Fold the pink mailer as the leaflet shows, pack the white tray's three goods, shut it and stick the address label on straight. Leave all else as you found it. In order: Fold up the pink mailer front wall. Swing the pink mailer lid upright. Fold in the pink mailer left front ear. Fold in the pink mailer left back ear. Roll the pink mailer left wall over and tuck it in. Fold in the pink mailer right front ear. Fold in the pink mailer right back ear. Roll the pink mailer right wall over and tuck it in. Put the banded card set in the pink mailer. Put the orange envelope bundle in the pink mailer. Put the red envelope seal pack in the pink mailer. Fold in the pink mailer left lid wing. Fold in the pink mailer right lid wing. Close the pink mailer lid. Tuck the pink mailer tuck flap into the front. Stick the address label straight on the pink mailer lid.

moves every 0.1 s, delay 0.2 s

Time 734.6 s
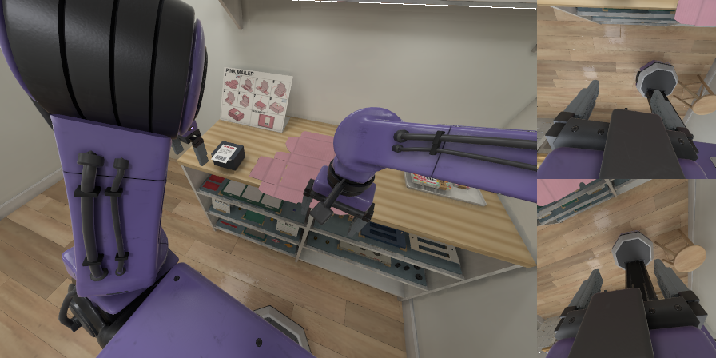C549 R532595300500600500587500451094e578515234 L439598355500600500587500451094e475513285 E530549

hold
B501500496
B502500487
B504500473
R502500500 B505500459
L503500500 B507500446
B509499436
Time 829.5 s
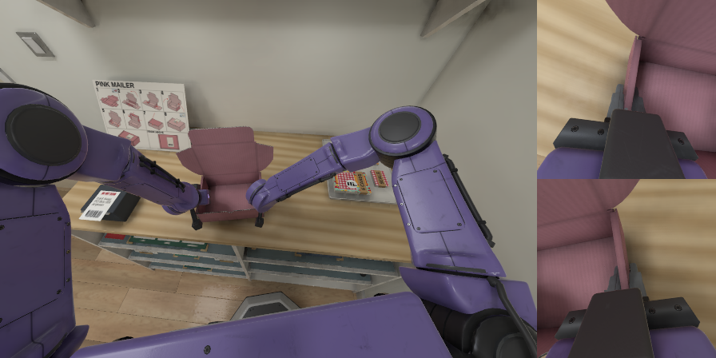C553 R492656349494583556599500510014e559557315 L436656345495584554600500510013e435532284 E492552

R500510500508499501500
R501510500507499500500
R501508498502499499500
R502502497495500499491e504501500
R502499497494500499500
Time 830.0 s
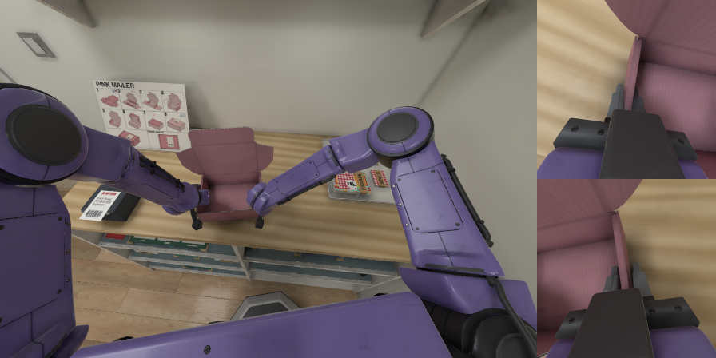C553 R491656350493580560599501511024e559557315 L436655345495584554600500510013e435532285 E492552

R501497499497500499500
hold
hold
hold
hold
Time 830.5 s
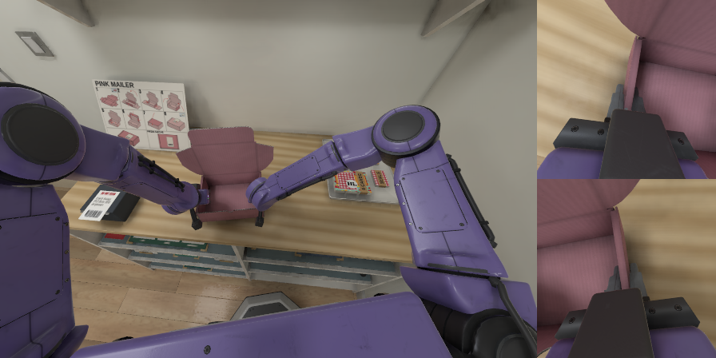C553 R492655348495584554599500511015e560556314 L436655345495584554600500510013e435531284 E492552

R500499500500500500485
hold
R500500500
hold
hold
hold
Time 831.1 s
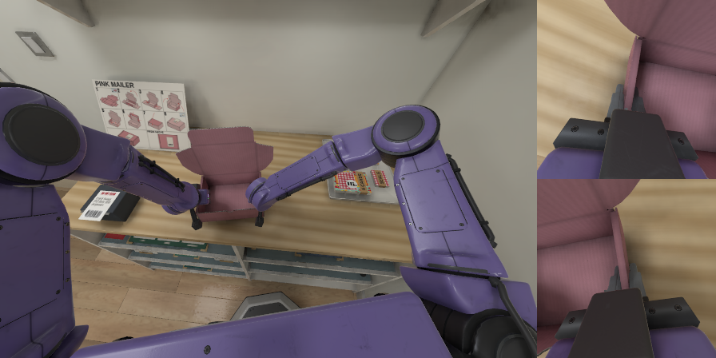C553 R492655348495584554599500510013e560556314 L436655345495584554599500510013e435531284 E492552

R511497497500503500500 L511497504500504500500
R522496494500507500500 L522496508500507500500
R531498493500509500500 L531498512500510500500
R531502493500508500515 L531502511500509500515
R520503495500505500500 L521503508500507500500
R509502498
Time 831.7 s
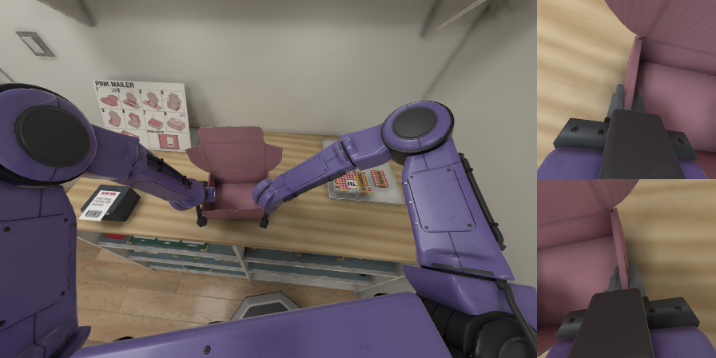C553 R500655346499584554600500502019e563554313 L443655348499584554600500501013e438531284 E492552

L501500501
R500497499 L499497499
R500483495e505491496 L500483495
R500466491e509480491 L500466492
R500456488500501500500e512473488 L500455488
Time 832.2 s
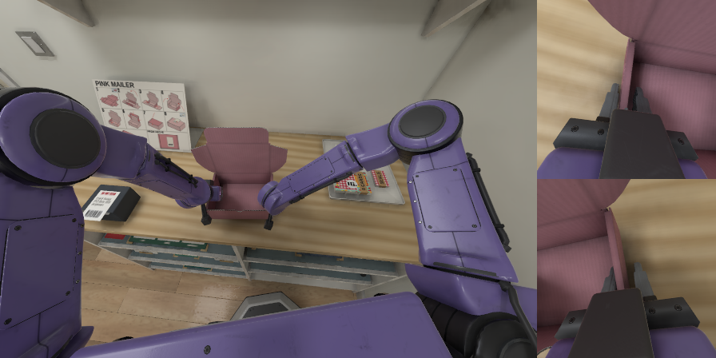C553 R504654345501584554600500499028e567552312 L447654349502584554600500497028e440531284 E492552

R500455487e511472486 L500454486
R499463485495500500500e512478487 L500463482495499500500
R499473484490500500500e513484489 L500474478490499500500
R499482483486500500500e513491492 L500484475486499501500
R500489483485500500500 L500489474485499501500
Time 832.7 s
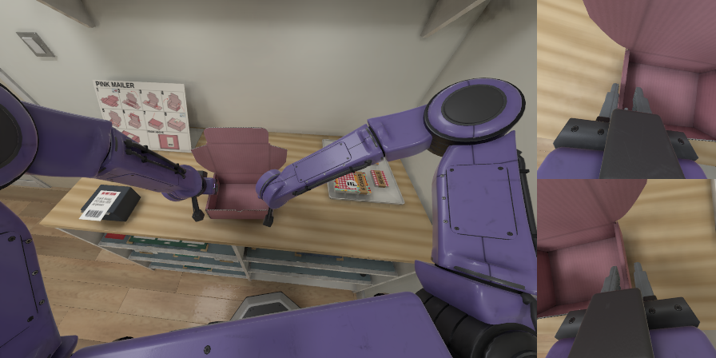C553 R503637340501585552600500499028e571543308 L447637343502585552600500497028e442520273 E492552

R500494487489500500500 L499494481489499501500
L499497490494499500500
hold
hold
hold
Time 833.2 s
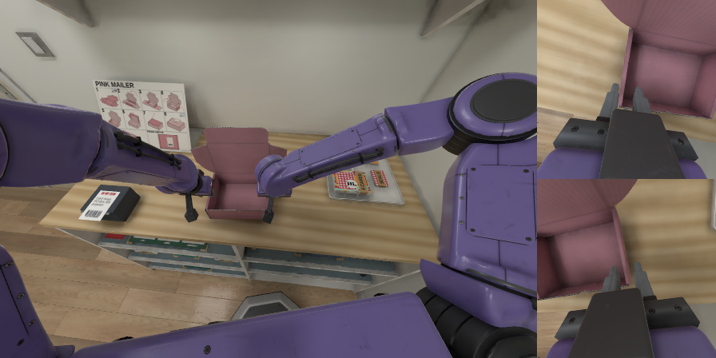C553 R503633334500593538600500498028e575540306 L447633335500593538600500499028e448514264 E492552

hold
hold
B500500496
B500500485
B500500468
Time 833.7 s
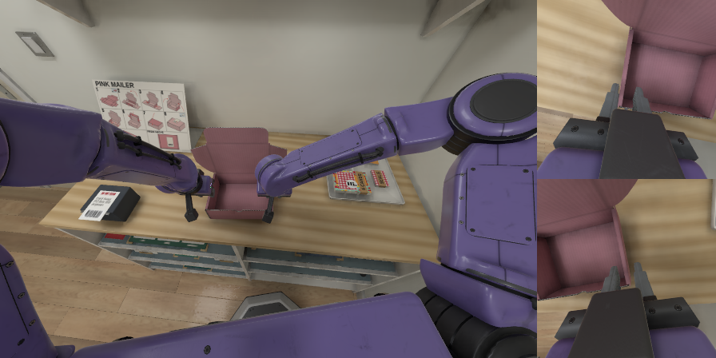C553 R503633334501593538600500498028e575540306 L447633335500593538600500499028e448515264 E492552

L502500500 B500500451
R503500500 B500500438
L503499501 B500500431
L501499501500501500500 B500500428
L500500500 B500500429
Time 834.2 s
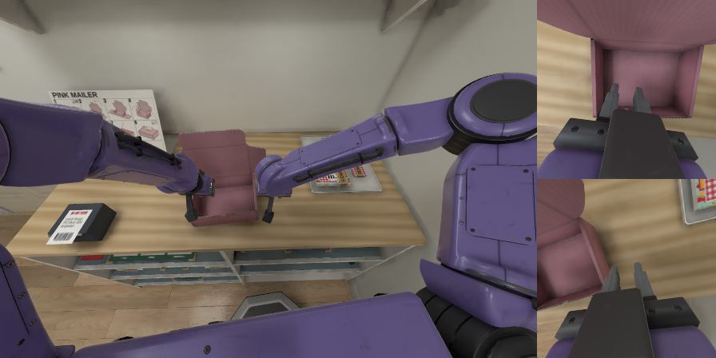C553 R503633334501593538600500498028e575540305 L447633335500593538600500499028e448515264 E492552

B500500435
B500500446
B500500460
R499499500 B500500476
R498499500 L498500499
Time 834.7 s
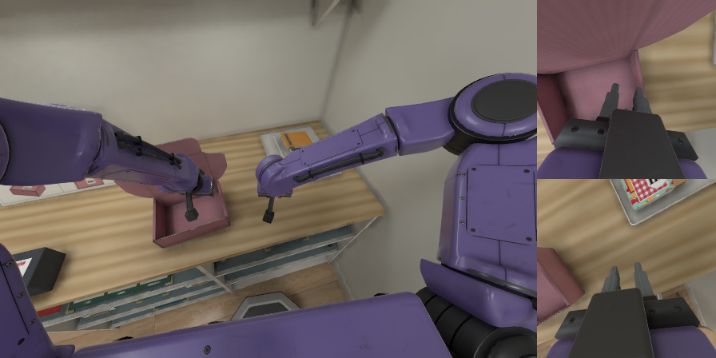C553 R503633334500593538600500498028e574540306 L447633335501593538600500498028e447515263 E492552

R497499500 L497500499500499500500
hold
hold
hold
hold
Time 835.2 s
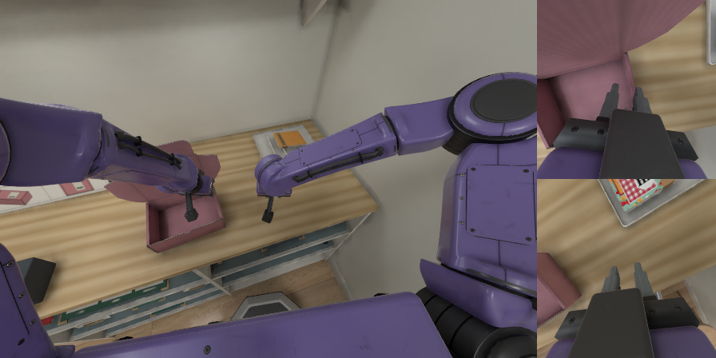C553 R503633334501593538600500498028e576540305 L447633335500593538600500499028e449515264 E492552

hold
Le493499501
Le488499501
Le484499502
Le485500502
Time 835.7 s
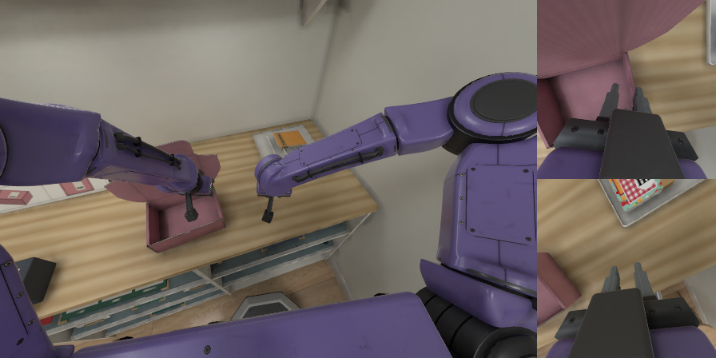C553 R503633334501593538600500498028e575540305 L447633335500593537600500499028e446514264 E492552

Le486500502
Le486500502
Le485500502
Le483501502
Le482501501
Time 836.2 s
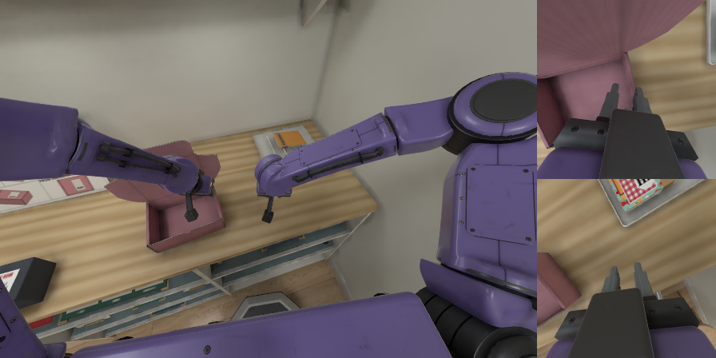C553 R503633334501593538600500498028e575540305 L447633335500593538600500499028e441514265 E492552

Le480502502
Le477503502
R505500509498497500491 L508500504500497500491e488504506
R514502527495491499500 L525501514502491500500e518506510
R525503544492485499491 L542501522503485501491e546509513
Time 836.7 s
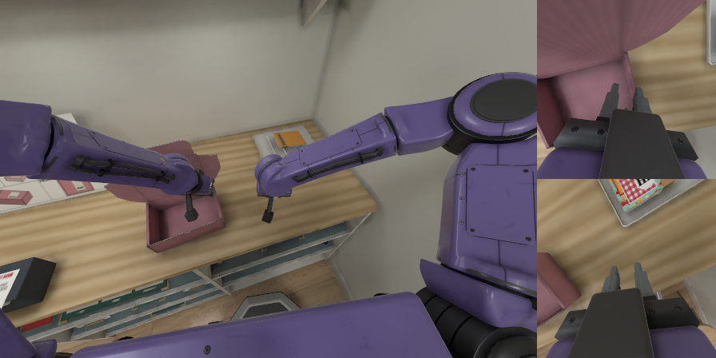C553 R503633334501593538600500499028e575540305 L447633335500593537600500499028e432515266 E492552

R533505554490482498500 L553502527503483501500
R530504546491485499500 L547502523503485501500e545513511
R517502527495491499500 L528502513502491500500e515510510
R503500509 Le487506510
R497499500500499499500 L498499499e468505511
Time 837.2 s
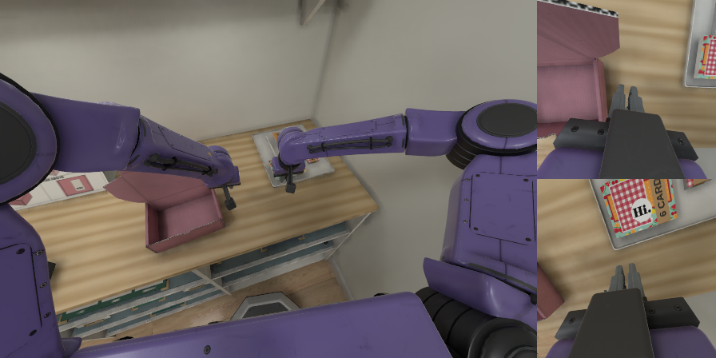C553 R513634353495597525598500520010e585549306 L464634344491591540598501520010e446519270 E492552

Le462507512
R501500501500499500490 L501500501500500500490e461511514
R511502516497495500500 L515501509501495500500e485515516
R521503534494489499500 L532502519502489501500e518518518
R531506548493489499500 L545504527503489501500e538523519
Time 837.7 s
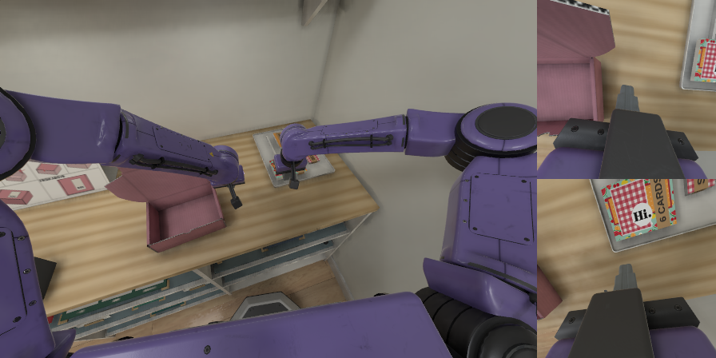C553 R514634354495597524597499523000e587551307 L466634345490591540598501522000e436523276 E492552

R537507552495493500500 L551507531502493500500e539528520
R540509552 L551508533e533533521
R540508551 L548509534e527540523
R540509550501501499500 L547509535e519549525
R540510548 L545510535501502500500e514557525
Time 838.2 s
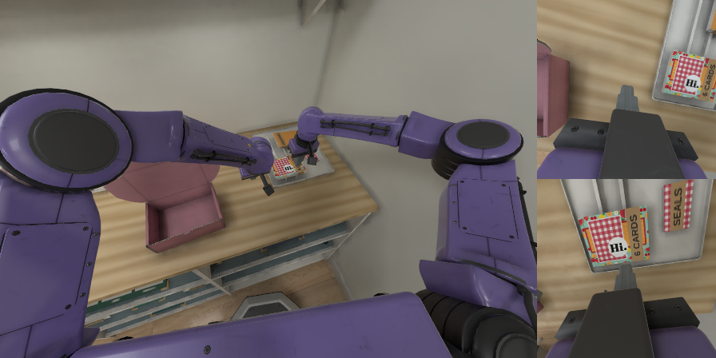C553 R528637375493599515594501534000e588559308 L486636358485590541594500534000e447534285 E492552

R529507535 L533507527e510545517
R516504518
L504500504
hold
R498498499
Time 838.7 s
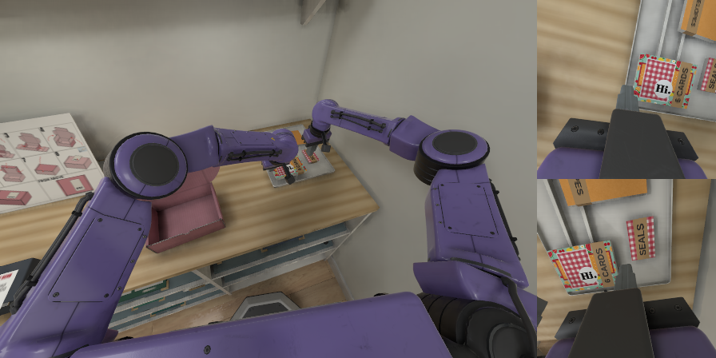C553 R542641391494599516594501533000e585566311 L500639369485590541595501532000e453554293 E492552

hold
hold
hold
hold
R499498499
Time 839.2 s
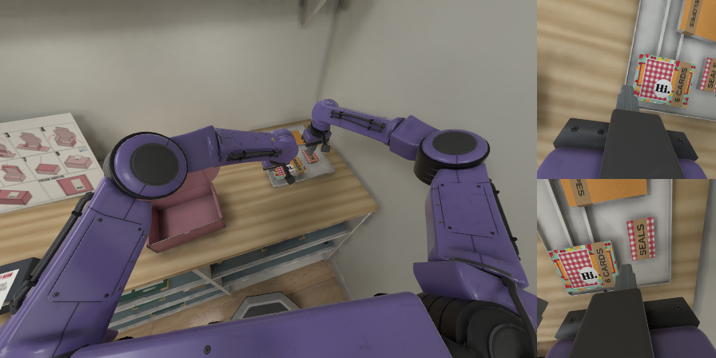C553 R542640391494598516595500533000e585566311 L501639369486590542595500532000e454554294 E492552

L499499500
hold
hold
hold
R497513501 L497511512
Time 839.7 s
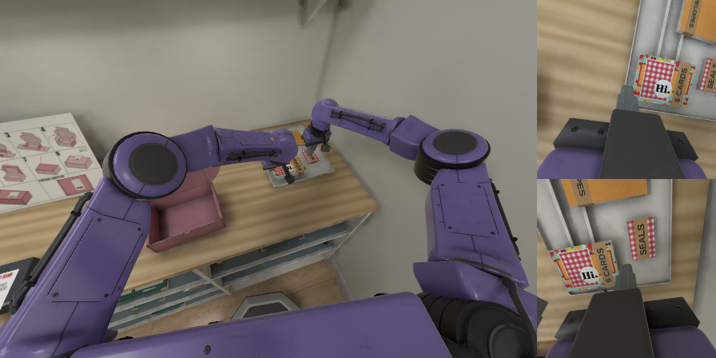C553 R542640391494598516595500533000e585566311 L501639369486590542595500532000e454554294 E492552

R494525502500501500500 L494521523
R493532502 L492529528
R495527502 L493527524e504538507
R497521500 L497524514e501533505
R499515499e499512501 L500519506
R497509498e499508501 L504512502
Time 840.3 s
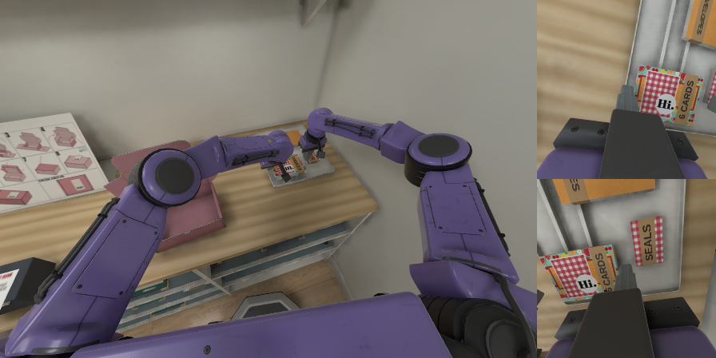C553 R540649392495599516595500532000e582570313 L498647377486590541595500532000e456565296 E492552

R494504498 L506506502
R492501498 L507501503500500500500
R492500497 L507500502
L505499501
R495499498
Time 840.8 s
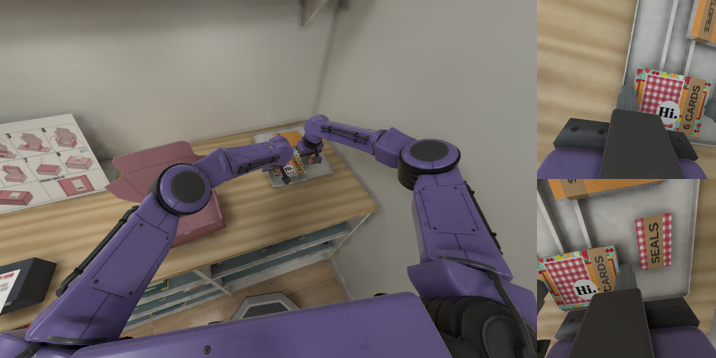C553 R538654392494598516595500532000e581574314 L500654380486590542595500532000e458574296 E492552

hold
hold
R493483495 L501483497
R490468490 L498468492
R483461481 L491461483
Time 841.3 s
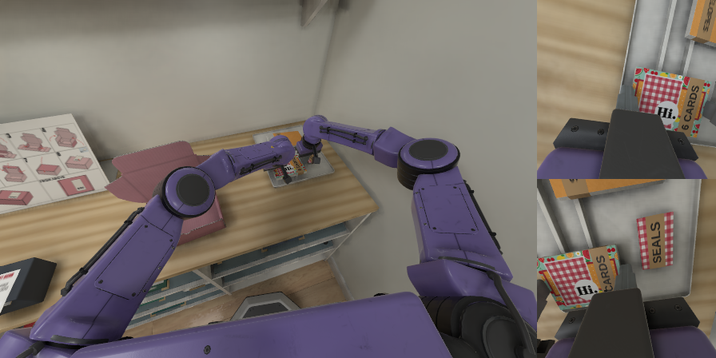C553 R538654391496598517595499531000e581573314 L500653380485590541595501532000e459575296 E492552

R476467471 L484467472e467450498
R467475461499498502500 L475475461500499498500
R461480454e508481493 L470480454
R457484451499497502500e503482495 L465484450
R454486451e496483497 L463486451499499499500
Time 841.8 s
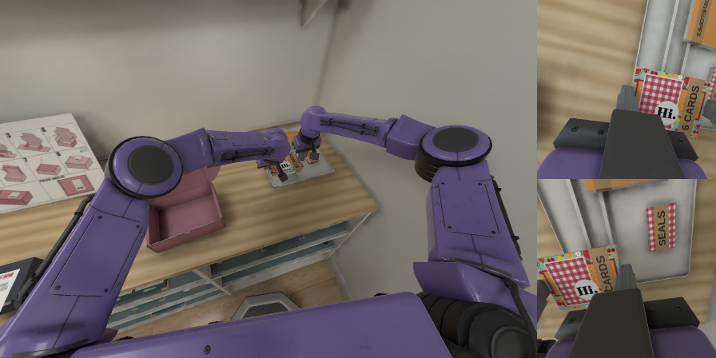C553 R531641383496598517595499532000e585563311 L494640372484589542595501532000e448555296 E492552

R450489455499498501500e486485501 L458489455499498499500
R446493460499498501500 L454492461
R441496466 L449496466499498499500e459476478
R438499469499497502500 L446499470499498499500e457482478
R436499471 L444500472e455487476
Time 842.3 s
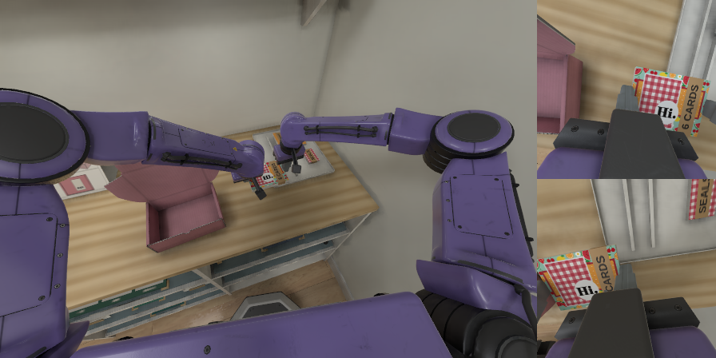C553 R512635363495598517594499534000e581555311 L475634351484589542594501534000e431535286 E492552

R436499472 L444500473500498499500e455489473
R436499472500498502500 L443499473e454492470
R436499472 L443499473500498499500e454494467
R436500472500497502500 L443499472e454497464
R436500472 L444500472499498499500e454501460
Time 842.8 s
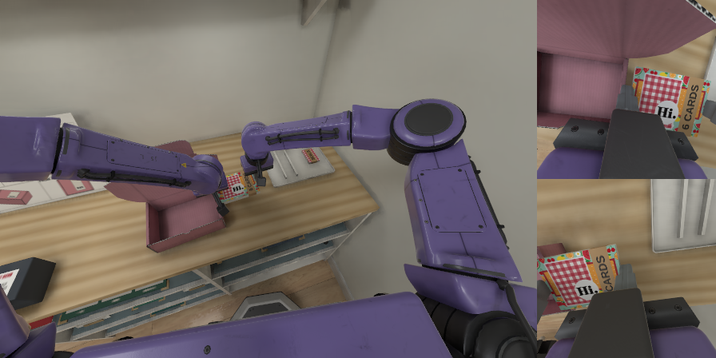C553 R486635351495599516593499536000e562553313 L449634338483589541593501537000e412528275 E492552

R436499472 L444500473
R436499472500498502500e447509489 L443500473500498499500
R436499472e447512486 L443500473
R440500473500497502500e449514484 L447500474500498499500
R458499480e467510488 L466501482
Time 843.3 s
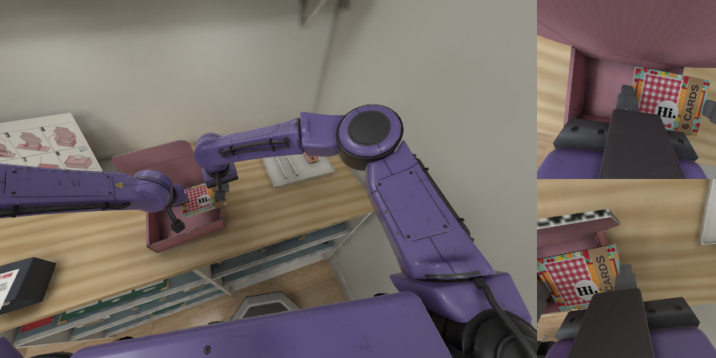C553 R458635339495599516592499538000e539555310 L422634325482590540592501539000e391529256 E492552

R478499489 L486500491
hold
R499500499499500502500
R498499498
hold
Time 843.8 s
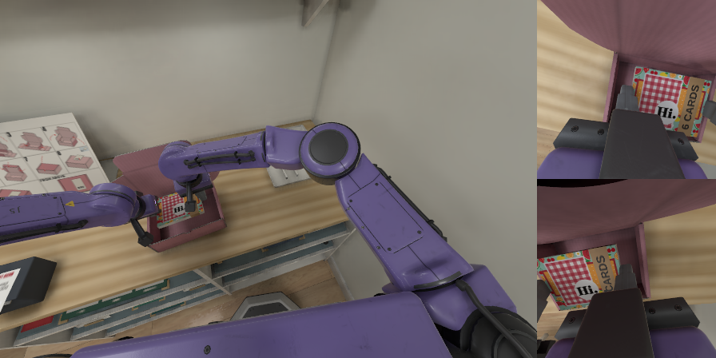C553 R443635333494598516592499540000e525559306 L407635318481590540591501541000e382532241 E492552

hold
hold
hold
R498511498 L505510501
R497522498 L504522501
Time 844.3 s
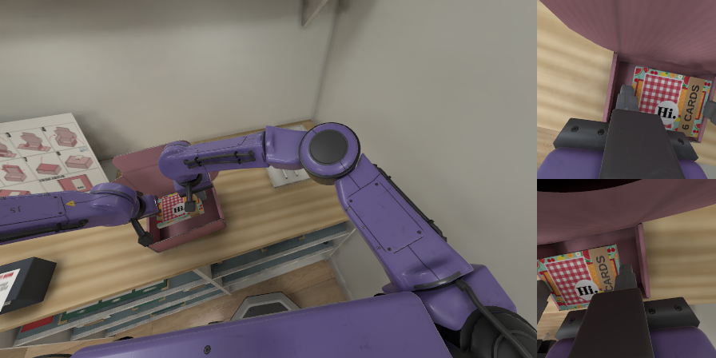C553 R443635333494599516592499540000e526559306 L407635318481590540591502541000e382532242 E492552

R496534497 L503534501
R496538498 L503539501
R497538497e494522501 L504538500e490527520
R497534497e496523501 L504534500
R497527497e496518500 L504526500
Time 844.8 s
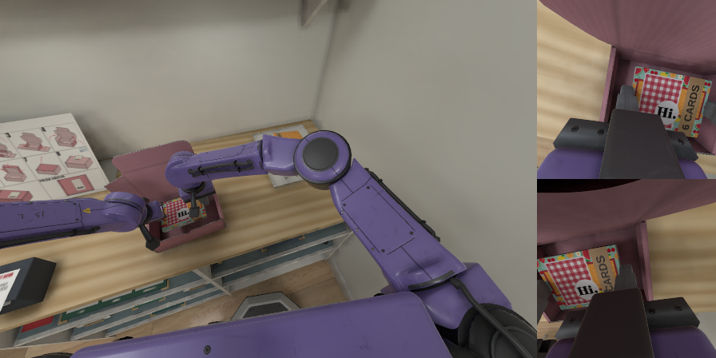C553 R443646333494599516592499540000e523564306 L407645318481590540591502541000e381537249 E492552

R497519497 L504519500
R497510497
L504503501
L504500501
R497500497
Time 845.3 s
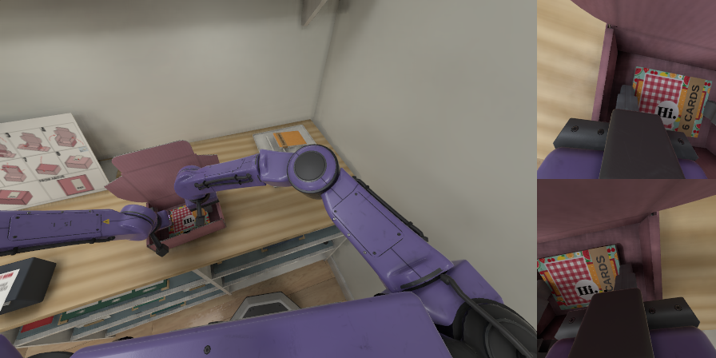C553 R443657332494599516592499540000e522571306 L407657318481590540591502541000e378546254 E492552

hold
R498500498 L503499501
R501499499 L500499499
R504496501 L497496498
R505477502 L496477497
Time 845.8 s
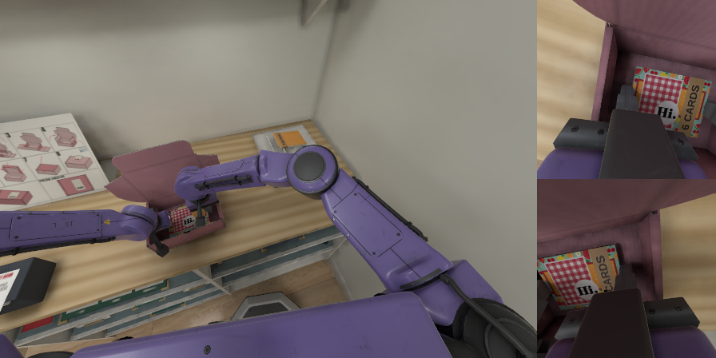C553 R443658332494599516592499540000e522571306 L407657318481590540591502541000e378546255 E492552

R504456502e512474503 L498455499
R505442502e514470503 L504442501
R510446503 L511445504
R526463511 L526463511500501500500
R542481518500501500500 L542481520
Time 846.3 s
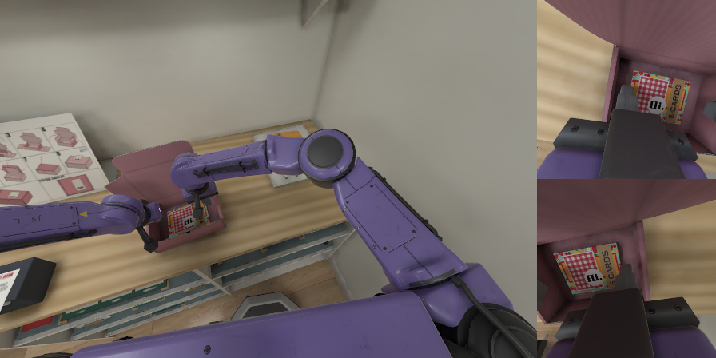C553 R445640333493598516592500540000e528561308 L407639318482590541591500541000e381534244 E492552

R555494524e548485513 L554495526499502500500
R560499526499502500500e552491512 L560498529
R562500526e552496510 L562499528500502500500
R561500524500502499500e551497506 L561499527
R560500524e549498503 L560499526501502499500
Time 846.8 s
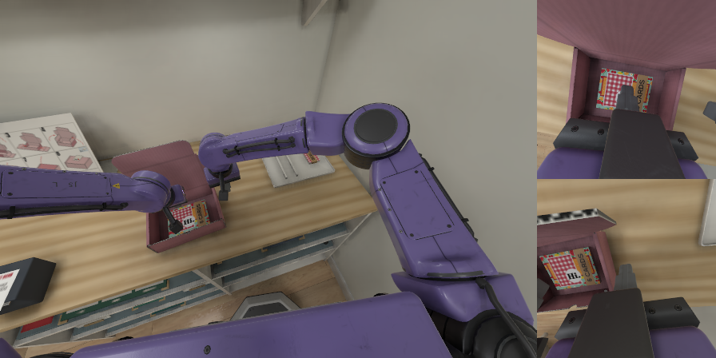C553 R465635342492598516592501539000e543554311 L426634327482590540592501539000e393528257 E492552

R560500524500502499500e548499500 L560499527500502499500
R560501525e547502498 L560499527500502499500
R558501524e543503496 L559500527500502499500
R550501520499501499500e536503495 L551500523501502499500
R539500516e528504495 L540499519
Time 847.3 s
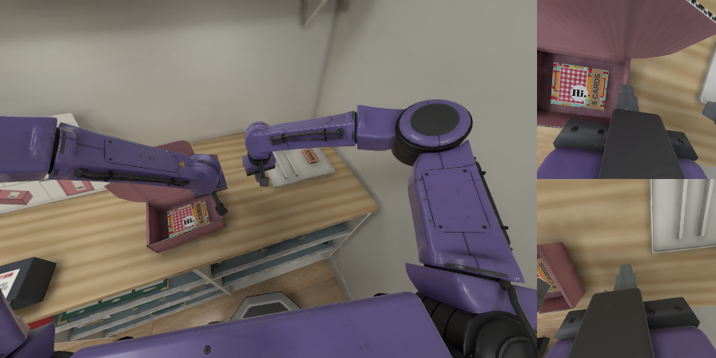C553 R495635354493598516593501537000e571553312 L456634341483590540593501537000e417529278 E492552

R531499512500501499500 L532499516
R529500513 L531500516500501500500
R534500520501501500500 L537503523500502500500e526517517
R539502530501502501500 L544506531e530525520
R537504543507502503500 L546510538501502500500e533533522
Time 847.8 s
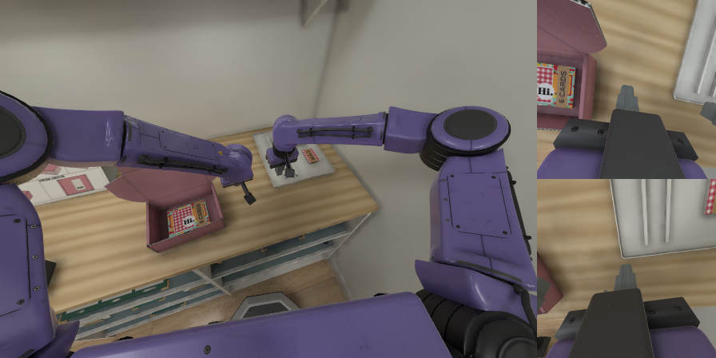C553 R509635361494598516593500536000e581554311 L472634348484590541594501535000e428533284 E492552

R529506552513501504500 L542512539501502500500
R519507560517501505500e506517502 L527509528
R512507563518501506500e499520505 L512504513
R509507566519501506500e494523507 L501500503
R508506566520500506500e490523508
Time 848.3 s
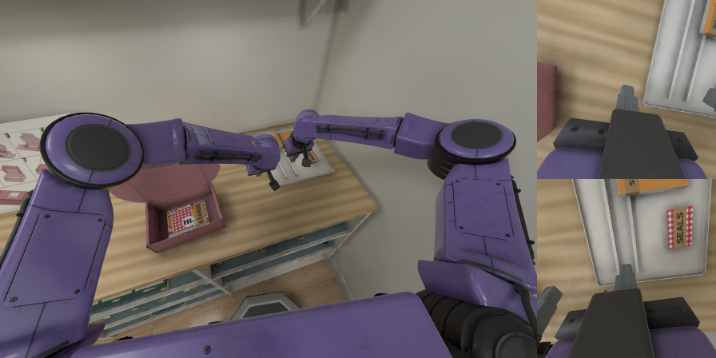C553 R522637382489594531594500534000e587560309 L488639363485590541594501533000e441546293 E492552

R509506567520500506500e487524508
R509507566520500507500e483527509
R508508563519501507500e479530509
R506511559519501507500
R503517550517500506500
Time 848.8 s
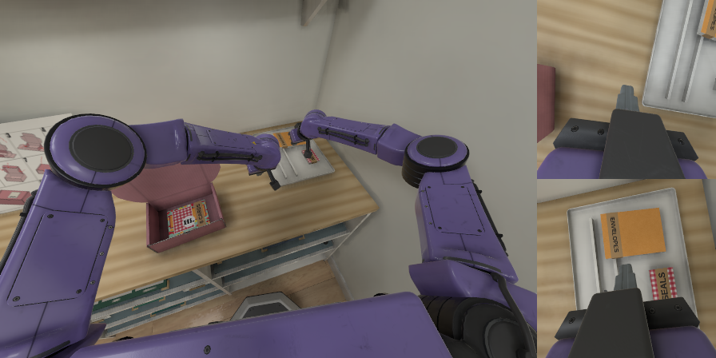C553 R527641412480580556594500533000e582571313 L489638363485590542595500533000e442547293 E492552

R501523540515500505500
R500524525510500503500
R500520513
R499512504
hold
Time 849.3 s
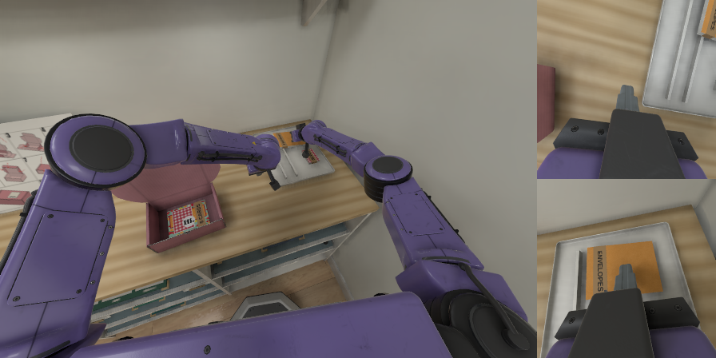C553 R529650431475566571594500533000e568587315 L489639363485590542595500533000e442547293 E492552

hold
hold
hold
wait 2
R499501501 L500500501
hold
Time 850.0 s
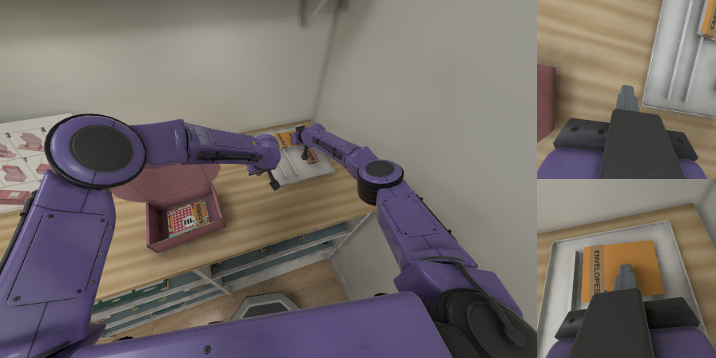C553 R529652431475565572594500533000e565591315 L489639363485590542595500533000e442547293 E492552

hold
hold
R497502498
R494502497
R489501494500500500500
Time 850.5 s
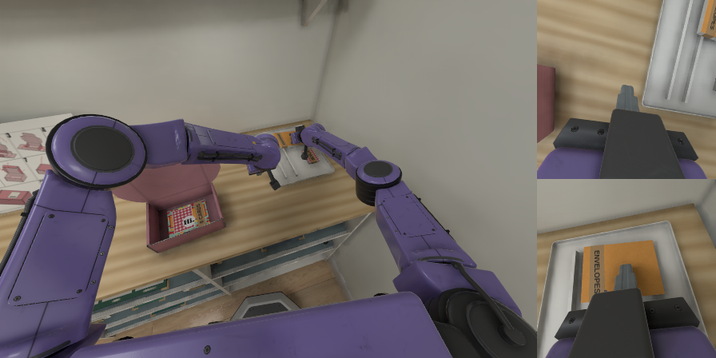C553 R528652432475565572594500533000e564591315 L489639364485590542595500533000e442547293 E492552

R486501492
R483501490
R484501490
R486501491
R489502493
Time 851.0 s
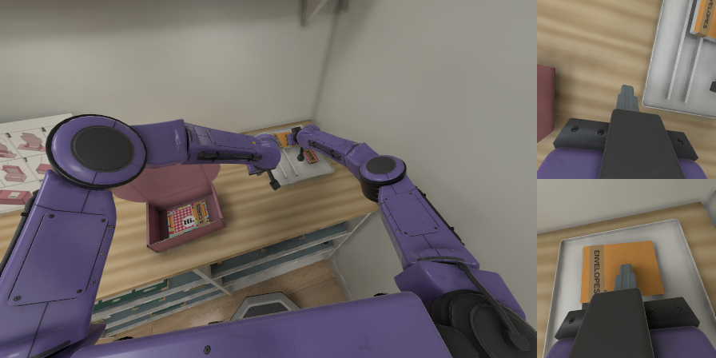C553 R523651429475564573595500533000e566588316 L489639364485590542595500533000e442547293 E492552

R493502496
hold
hold
R493502496e501501500
R487501493
